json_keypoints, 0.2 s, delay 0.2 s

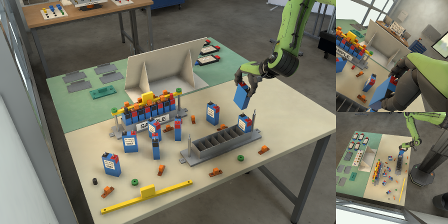R 221 -457 277, 4 -24 -97, 29 -93 24, 50, tips 15 12 124, 23 77 125, 6 77 125, -10 43 56. Base. Camera 605 429 879, -9 -79 -60, -99 14 -4
{"arm": {"points": [216.1, -428.9, 393.3, 210.4, -424.7, 268.5, 230.9, -489.6, 285.0], "thumb": [14.5, 12.2, 124.5], "index": [23.4, 77.0, 125.5], "middle": [6.4, 77.4, 125.0], "ring": [-10.1, 42.7, 55.9]}, "base": [0.0, 0.0, 0.000]}

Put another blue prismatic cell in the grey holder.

{"arm": {"points": [215.9, -430.1, 381.7, 212.2, -432.8, 258.6, 228.3, -483.8, 271.6], "thumb": [17.0, 45.6, 117.2], "index": [21.8, 60.2, 122.4], "middle": [5.9, 61.5, 120.3], "ring": [-10.1, 42.7, 55.8]}, "base": [0.1, 0.0, 0.000]}
